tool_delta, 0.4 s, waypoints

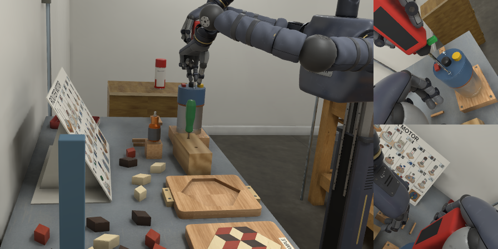R 46 148 1470, -2 100 -3, -98 -2 -21, 36, tips 16 21 124, 20 71 126, 4 71 125, -13 69 122, -28 87 110. L 47 251 1375, 0 100 0, 40 0 -92, 30, tips 15 -25 124, 24 -69 125, 7 -69 125, -10 -40 66, -21 -39 59. Base. Camera 509, 2 28 96, 100 -7 0

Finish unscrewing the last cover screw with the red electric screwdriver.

R501501475500499500485t502539486i500476493m501486496r501493498l500500500 L501500499500500500499t500500500i499500500m500500500r500500500l500500500 B500500500
